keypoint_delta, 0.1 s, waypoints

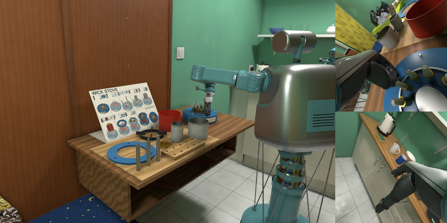R 1118 254 1708, 0 100 0, 28 0 96, 96, tips 15 -12 123, 21 106 124, 4 106 125. L 267 457 1509, 0 100 0, 11 0 99, 23, tips 21 -26 124, 21 -63 126, 3 -64 125. Base. Camera 538, 0 29 96, 100 -2 0

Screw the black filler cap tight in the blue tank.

R500501500500499500500499500 L501499500501500509499501495t500504500i498496500m500496500 B500500500
